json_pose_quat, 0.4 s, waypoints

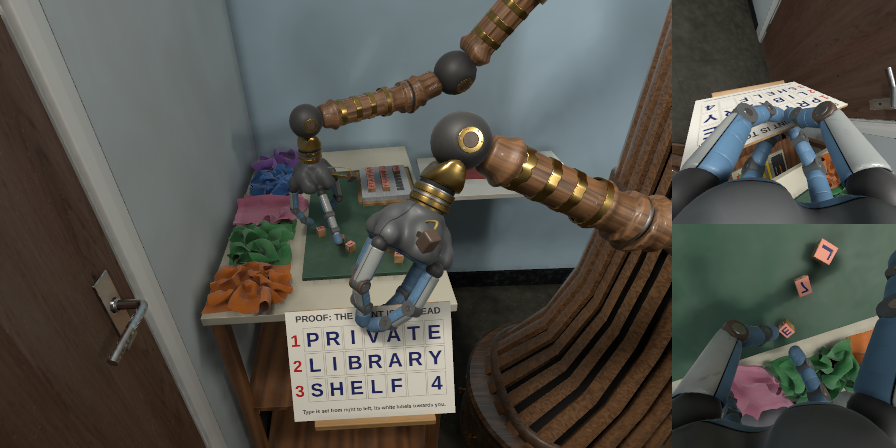R 732 -148 850, 0 -1 -100, 90 44 0, 28, tips 0 -24 179, 145 0 158, 0 24 179, -146 0 158. L 587 402 1028, 48 43 -76, 58 49 65, 4, tips 0 12 175, 11 0 175, 0 -12 176, -11 -1 176. Base. Camera 575 835 1484, 9 -83 -55, -100 -6 -8
{"right": {"position": [0.732, -0.148, 0.850], "rotation": [0.002, 0.530, 0.848, -0.002], "gripper": 0.028, "thumb": [0.000, -0.024, 0.179], "index": [0.145, 0.000, 0.158], "middle": [0.000, 0.024, 0.179], "ring": [-0.146, 0.000, 0.158]}, "left": {"position": [0.587, 0.402, 1.028], "rotation": [0.135, 0.393, 0.853, 0.317], "gripper": 0.004, "thumb": [0.000, 0.012, 0.175], "index": [0.011, 0.000, 0.175], "middle": [0.000, -0.012, 0.176], "ring": [-0.011, -0.001, 0.176]}, "base": [0.000, 0.000, 0.000]}

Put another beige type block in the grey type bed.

{"right": {"position": [0.729, -0.142, 0.823], "gripper": 0.029, "thumb": [0.000, -0.023, 0.179], "index": [0.146, 0.000, 0.157], "middle": [0.000, 0.024, 0.178], "ring": [-0.145, 0.000, 0.158]}, "left": {"position": [0.587, 0.403, 1.029], "rotation": [0.134, 0.393, 0.852, 0.318], "gripper": 0.000, "thumb": [-0.005, -0.009, 0.160], "index": [-0.024, -0.019, 0.144], "middle": [0.017, 0.026, 0.142], "ring": [0.022, 0.014, 0.148]}}
